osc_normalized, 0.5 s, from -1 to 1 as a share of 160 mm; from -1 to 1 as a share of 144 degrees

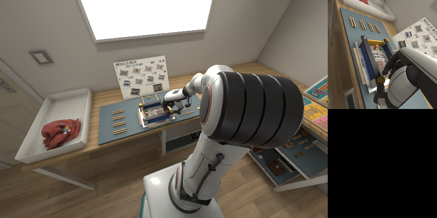R 483 -93 85, 1 -1 -100, 73 68 0, 15, tips 24 41 154, 24 93 157, 9 62 105, -14 57 94, -31 56 85. Base. Camera 15 129 669, 64 -23 -73, -34 -94 0

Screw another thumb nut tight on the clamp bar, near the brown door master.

[0.003, 0.014, -0.002, 0.003, 0.000, 0.351, 0.81, -0.003, 0.011, 0.003, 0.002, -0.008, -0.002, 0.000, 0.000, 0.000, 0.000, -0.004, 0.007, 0.000, -0.001, 0.006, 0.000, 0.000, 0.000]
